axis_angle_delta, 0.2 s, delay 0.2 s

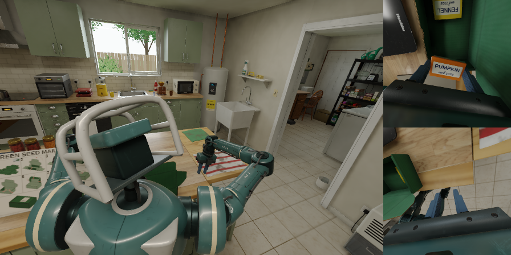R 481 -242 135, -9 19 -98, 34 -92 -21, 30. L 426 97 110, -4 1 -100, -100 -8 4, 74. Base. Camera -278 -128 770, 91 -4 -42, -2 -100 6

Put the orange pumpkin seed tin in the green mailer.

right position: 0.0 0.0 0.0
left position: 1.4 -7.6 -0.8; rotation: -0.01 0.01 1.00 16.9; gripper: 6.0
base: 0.0 0.0 0.0
